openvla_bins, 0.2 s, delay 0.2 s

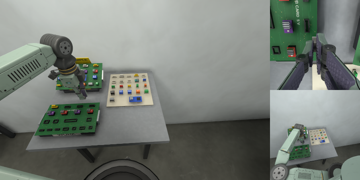R -252 25 575, 0 69 73, -6 -73 68, 4. Base. Camera 528, 0 -69 -72

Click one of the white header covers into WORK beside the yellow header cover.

108 137 131 128 128 128 0 128 128 128
